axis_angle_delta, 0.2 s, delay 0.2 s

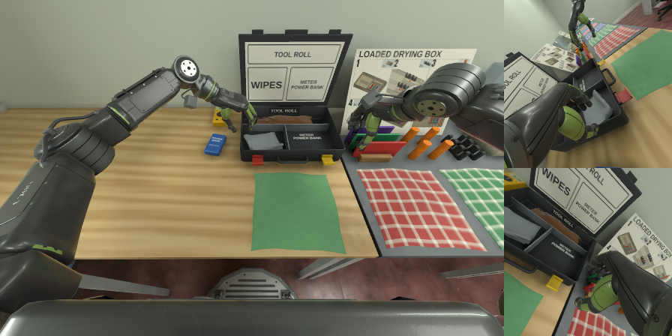R 492 -301 157, 2 0 -100, 100 -1 2, 60, tips 15 9 124, 21 84 125, 4 84 125, -13 85 122, -28 87 109. L 574 36 115, 0 -18 -98, -6 98 -18, 36, tips 15 -21 124, 21 -73 125, 4 -73 125, -13 -73 122, -28 -75 109. Base. Head 0 52. Camera 108 0 505, 61 0 -80, 0 -100 0

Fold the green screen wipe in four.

right position: -0.8 -0.2 0.4; rotation: 0.12 -0.99 -0.10 0.5; gripper: 6.0; thumb: 0.0 -0.1 0.0; index: 0.0 0.0 0.0; middle: 0.0 -0.1 0.0; ring: 0.0 0.0 0.0; little: 0.0 0.0 0.0
left position: -0.8 -0.2 0.5; rotation: 0.09 -0.99 -0.12 0.5; gripper: 3.7; thumb: 0.0 0.0 0.0; index: 0.0 0.0 0.0; middle: 0.0 0.0 0.0; ring: 0.0 0.0 0.0; little: 0.0 0.0 0.0
base: -9.2 -1.8 0.0
